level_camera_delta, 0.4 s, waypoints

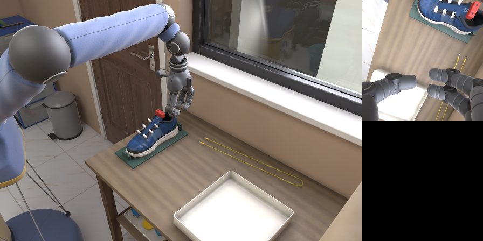R -19 651 948, -1 100 1, 44 -1 90, 18, tips 0 -21 158, 15 19 160, -15 19 160. Base. Camera 961, -1 59 81, 100 2 0

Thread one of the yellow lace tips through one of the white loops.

R500602500500500500501t500500500i500500500m500500500 B500500500
